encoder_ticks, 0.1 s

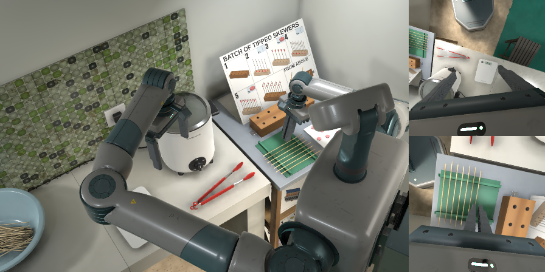R joints -8 52 7 100 61 -87 117, 433 -543 48, 10 16 -98, 92 -40 3, 7. L joints 97 11 -84 92 -82 97 -98, 577 -38 411, 0 0 -100, 0 100 0, 128. Torso joints 813. Base. Camera -92 690 1518, 41 -54 -74, -85 -53 -8
1958,2639,2123,3183,2746,1060,3380,7,3157,2174,1090,3095,1110,3151,930,128,813,0,0,2048

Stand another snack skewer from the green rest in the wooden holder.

1949,2626,2144,3164,2785,1067,3367,8,3157,2174,1090,3094,1110,3151,929,128,813,0,0,2048
